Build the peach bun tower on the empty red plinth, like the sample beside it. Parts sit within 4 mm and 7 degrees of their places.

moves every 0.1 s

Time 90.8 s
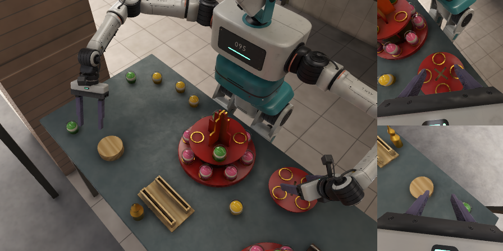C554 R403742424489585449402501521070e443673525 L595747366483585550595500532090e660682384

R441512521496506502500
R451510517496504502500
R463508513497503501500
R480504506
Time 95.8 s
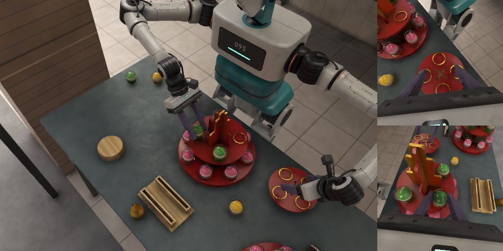C554 R511731407539582458427500432048e449665500 L595747366483585550595500532090e660682384

hold
R500505499499499500500
R500510499
R499510499
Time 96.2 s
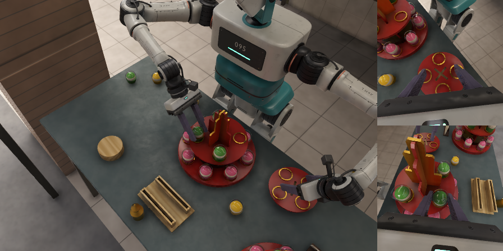C554 R511733406540582458428499431048e448667500 L595747366483585550595500532090e660682384

R499507500500500500516
R500504500
hold
hold
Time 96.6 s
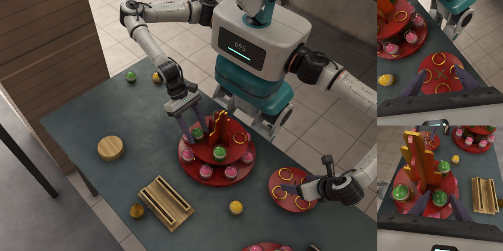C554 R511735406540582458428499431064e448668499 L595747366483585550595500532090e660682384

hold
hold
R497491503
R492485509501499501500e498491511
R479491523503498502500e494493524
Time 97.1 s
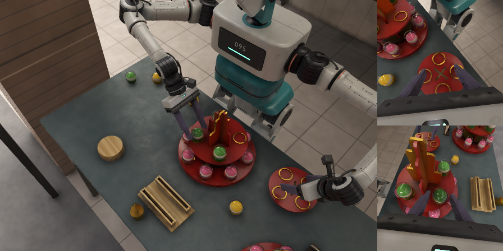C554 R509731409539582459428499430064e448666502 L595747366483585550595500532090e660682384

R466501538504498504506
R460507548505497505500
R459509552505496505500
R460509553506496505500
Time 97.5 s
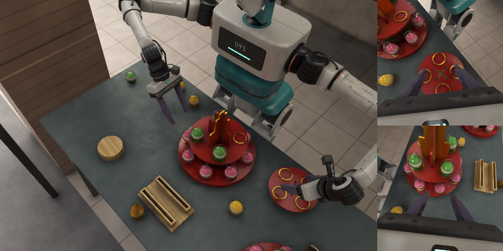C554 R491734431535588466432499427070e444667522 L595747366483585550595500532090e660682384

R461509554506496505500e501504548
R460510554506496506500e504505548
R459510554505495506500e507509547
R459510554505495506500e510511544
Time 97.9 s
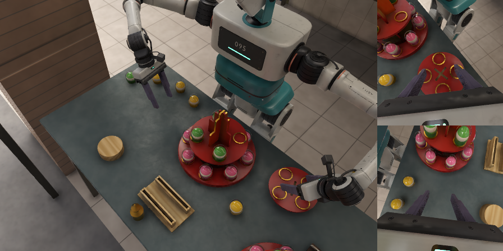C554 R473738455529592475437499423070e446671544 L595747366483585550595500532090e660682384

R460510554506496506500e513509543
R459510554506496506500
R458510554505495506500
R458510554505496506500
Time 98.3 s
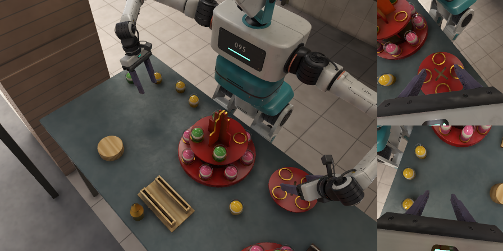C554 R456742479523596483442499419070e453677562 L595747366483585550595500532090e660682384

R459510554505496507500
R459510553505496507500
R460510552505496506500
R465509545505496505500
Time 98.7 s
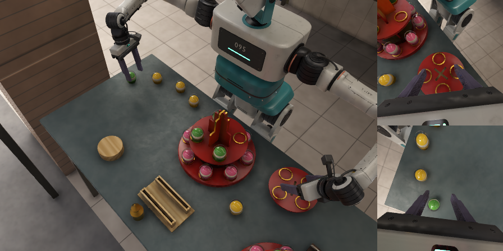C554 R439746502516598490447500415070e461682575 L595747366483585550595500532090e660682384

R473507534504497505500
R485504518
R495501506
hold
